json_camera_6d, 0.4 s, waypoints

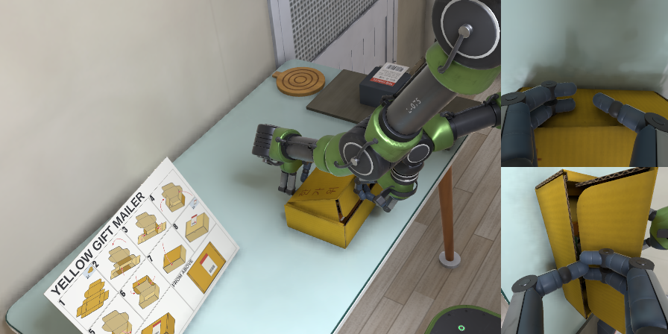R 272 69 1428, -49 31 82, -67 -74 -12, 0, tips 0 -4 127, 12 3 129, -12 4 130. L 132 51 1555, 22 70 69, 55 -67 51, 20, tips 0 19 129, 12 -18 131, -12 -18 131. Base. Camera 1114, -14 -75 -65
{"right": {"position": [0.272, 0.069, 1.428], "rotation": [-0.565, 0.602, -0.564, -0.667, -0.736, -0.117], "gripper": 0.000, "thumb": [0.000, -0.004, 0.127], "index": [0.012, 0.003, 0.129], "middle": [-0.012, 0.004, 0.130]}, "left": {"position": [0.132, 0.051, 1.555], "rotation": [-0.809, -0.265, 0.524, 0.546, -0.668, 0.506], "gripper": 0.020, "thumb": [0.000, 0.019, 0.129], "index": [0.012, -0.018, 0.131], "middle": [-0.012, -0.018, 0.131]}, "base": [0.000, 0.000, 0.000]}

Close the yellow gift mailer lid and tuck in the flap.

{"right": {"position": [0.278, 0.086, 1.440], "rotation": [-0.565, 0.602, -0.565, -0.670, -0.734, -0.112], "gripper": 0.000, "thumb": [0.000, -0.005, 0.127], "index": [0.012, 0.004, 0.131], "middle": [-0.012, 0.004, 0.131]}, "left": {"position": [0.133, 0.052, 1.555], "rotation": [-0.811, -0.262, 0.523, 0.543, -0.669, 0.508], "gripper": 0.020, "thumb": [0.000, 0.019, 0.129], "index": [0.012, -0.018, 0.130], "middle": [-0.012, -0.018, 0.130]}, "base": [0.000, 0.000, 0.000]}
